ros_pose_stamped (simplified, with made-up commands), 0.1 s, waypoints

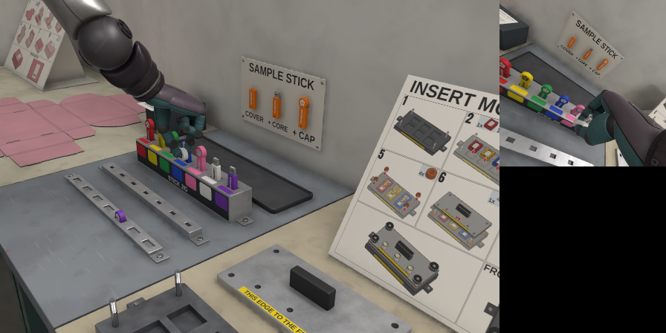R 563 -37 108, 5 0 -100, 100 -8 5, 0, tips 15 37 124, 16 56 125, 7 45 63, -10 41 57, -22 41 51. Base. Camera 145 -735 447, 58 70 -42, 78 -63 1
pose: {position: {x: 0.5625, y: -0.0368, z: 0.1080}, orientation: {x: 0.733, y: 0.680, z: 0.018, w: 0.016}}
gripper: {position: 0.0000}
thumb: {thumb_x: 0.0150, thumb_y: 0.0366, thumb_z: 0.1240}
index: {index_x: 0.0164, index_y: 0.0563, index_z: 0.1253}
middle: {middle_x: 0.0065, middle_y: 0.0453, middle_z: 0.0629}
ring: {ring_x: -0.0103, ring_y: 0.0414, ring_z: 0.0567}
little: {little_x: -0.0216, little_y: 0.0411, little_z: 0.0513}
base: {forward: 0.0000, left: 0.0000, turn_left: 0.000}

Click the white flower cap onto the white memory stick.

pose: {position: {x: 0.5989, y: -0.0790, z: 0.1183}, orientation: {x: 0.732, y: 0.681, z: 0.016, w: 0.014}}
gripper: {position: 0.0005}
thumb: {thumb_x: 0.0161, thumb_y: 0.0477, thumb_z: 0.1204}
index: {index_x: 0.0179, index_y: 0.0461, index_z: 0.1216}
middle: {middle_x: 0.0065, middle_y: 0.0452, middle_z: 0.0627}
ring: {ring_x: -0.0103, ring_y: 0.0433, ring_z: 0.0558}
little: {little_x: -0.0215, little_y: 0.0421, little_z: 0.0513}
base: {forward: 0.0003, left: 0.0004, turn_left: 0.000}
